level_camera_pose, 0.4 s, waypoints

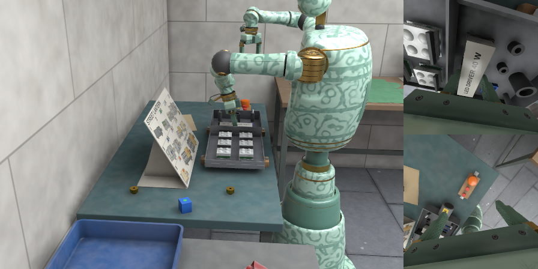R 254 483 2206, -1 100 0, 77 1 64, 110. L 155 707 1807, 26 97 -4, 9 1 100, 44. Base. Camera 792, 0 39 92, 100 0 0
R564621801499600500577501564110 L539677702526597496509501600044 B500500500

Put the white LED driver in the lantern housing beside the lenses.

L539678702526597498509500600034
